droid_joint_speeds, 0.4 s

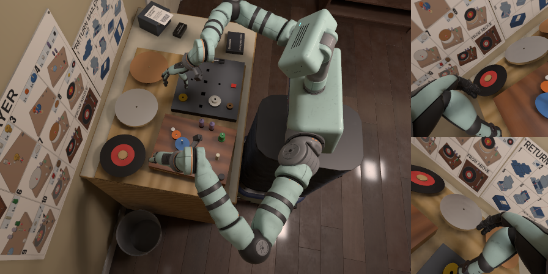R joints 96 47 -59 108 92 -106 117, 563 -28 152, -1 17 -99, 100 -3 -1, 65, tips 13 0 105, 20 78 105, 5 78 106. L joints 59 87 -22 119 105 -90 80, 528 289 178, 0 -17 -98, -100 -3 1, 66, tips 13 -1 105, 18 -79 106, 3 -79 105. Torso joints 146. Base. Camera 394 568 1095, 2 -39 -92, -99 -16 4

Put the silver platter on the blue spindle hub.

[-0.19, -0.07, 0.23, -0.52, -0.25, 0.50, -0.56, 0.19, 0.000, 0.000, 0.000, 0.000, 0.000, 0.000, 0.000, 0.000, 0.000, 0.41, -0.72, -0.32, -0.60, -0.30, -0.02, 0.05, 0.18, 0.000, 0.013, 0.000, 0.000, -0.004, -0.003, 0.000, -0.004, 0.000, 0.000, 0.000, 0.000, 0.000]
